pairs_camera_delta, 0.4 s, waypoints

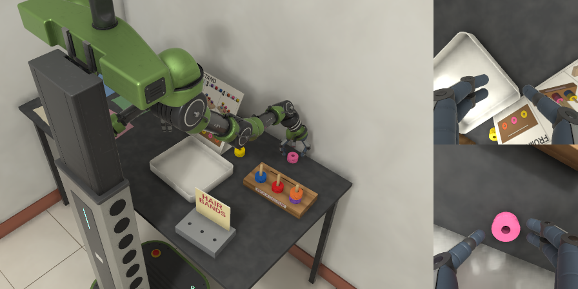R 335 35 1980, 0 73 69, -98 -14 15, 61, tips 0 -40 145, 12 39 146, -12 39 146. L -209 -89 1942, 0 73 68, -1 -68 73, 50, tips 0 34 145, 12 -33 146, -12 -33 146. Base. Camera 2214, 0 -73 -69

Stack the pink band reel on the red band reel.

R: position x=+0 y=+16 z=+15 rotation rx=+0.1 ry=+0.0 rz=+0.0 grip=-1 thumb thumb_x=+0 thumb_y=+1 thumb_z=+0 index index_x=+0 index_y=+0 index_z=+0 middle middle_x=+0 middle_y=+0 middle_z=+0 | L: position x=+0 y=+0 z=+0 rotation rx=-0.1 ry=+0.1 rz=-0.1 grip=+1 thumb thumb_x=+0 thumb_y=-1 thumb_z=+0 index index_x=+0 index_y=+0 index_z=+0 middle middle_x=+0 middle_y=+0 middle_z=+0 | base forward=+0 left=+0 turn_left=+0.0
